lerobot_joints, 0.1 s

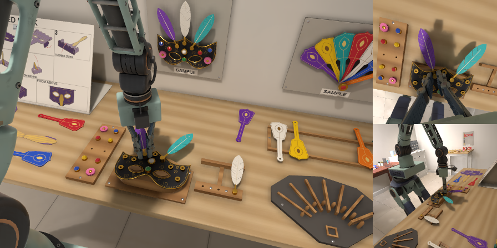R joints 10 33 6 123 -9 24 -24, 423 -32 73, 0 0 -100, 45 -89 0, 12. Torso joints 362. Camera -31 -232 615, 73 14 -67, 21 -98 3
{"j1.pos": 10.1, "j2.pos": 33.4, "j3.pos": 6.3, "j4.pos": 123.3, "j5.pos": -8.6, "j6.pos": 23.9, "j7.pos": -24.0, "grip.pos": 9, "t1.pos": 362.2}

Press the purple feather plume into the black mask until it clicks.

{"j1.pos": 10.2, "j2.pos": 33.7, "j3.pos": 6.3, "j4.pos": 123.3, "j5.pos": -8.5, "j6.pos": 23.8, "j7.pos": -23.9, "grip.pos": 0, "t1.pos": 360.8}
